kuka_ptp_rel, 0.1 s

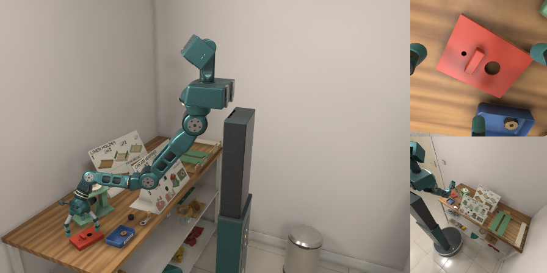R joints -19 31 66 30 -70 129, 550 222 922, 0 0 -100, -39 -92 0, 123, tips 0 -70 152, 61 35 153, -60 35 153. Torso joints 796. Base. Camera -343 1187 1861, 28 -89 -37, -95 -31 2

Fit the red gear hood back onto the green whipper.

PTP_REL {A1 -0.02, A2 0.08, A3 -1.05, A4 0.17, A5 0.83, A6 -0.50}
GRIP(124.0)
